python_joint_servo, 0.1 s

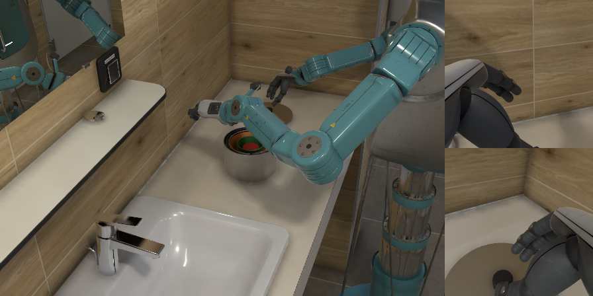R joints 35 29 -60 85 -3 -62 122, 553 -182 965, 41 36 -84, 66 -75 0, 41, tips 15 18 124, 21 75 125, 4 75 125. L joints 29 54 -41 103 36 -34 72, 540 238 1107, 29 -58 -76, -95 -27 -16, 86, tips 15 3 124, 21 -97 125, 4 -97 125. Torso joints 501. Base. Camera -221 1474 1960, 43 -72 -55, -87 -50 -3
right.servo_j([0.608, 0.507, -1.054, 1.488, -0.054, -1.084, 2.127])
right.gripper.move(0.041)
right.move_thumb(0.015, 0.018, 0.124)
right.move_index(0.021, 0.075, 0.125)
right.move_middle(0.004, 0.075, 0.125)
left.servo_j([0.510, 0.934, -0.712, 1.804, 0.630, -0.592, 1.263])
left.gripper.move(0.086)
left.move_thumb(0.015, 0.003, 0.124)
left.move_index(0.021, -0.097, 0.125)
left.move_middle(0.004, -0.097, 0.125)
torso.move(0.501)
base.move(0.000, 0.000, 0.000)

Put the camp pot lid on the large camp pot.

right.servo_j([0.609, 0.506, -1.055, 1.487, -0.055, -1.084, 2.128])
right.gripper.move(0.042)
right.move_thumb(0.015, 0.019, 0.124)
right.move_middle(0.004, 0.074, 0.125)
left.servo_j([0.379, 0.906, -0.537, 1.814, 0.512, -0.623, 1.499])
left.gripper.move(0.085)
left.move_thumb(0.015, 0.004, 0.124)
left.move_index(0.021, -0.098, 0.125)
